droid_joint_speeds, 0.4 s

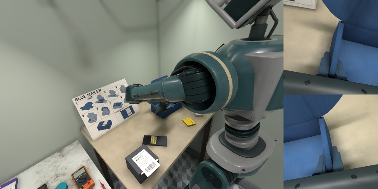R joints 10 -2 -12 92 -3 -66 5, 531 -135 26, 58 7 -81, 14 -99 1, 10. L joints 68 19 -111 90 30 -68 105, 501 73 23, 56 8 -83, 15 -99 0, 10. Torso joints 497. Base. Camera -188 521 615, 80 -39 -46, -48 -87 -10

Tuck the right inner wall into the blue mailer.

[-0.01, 0.00, 0.00, -0.02, 0.00, 0.03, 0.00, 0.93, 0.00, 0.00, 0.00, 0.00, 0.00, 0.00, 0.00, 0.93, 0.000, 0.000, 0.000, 0.000]
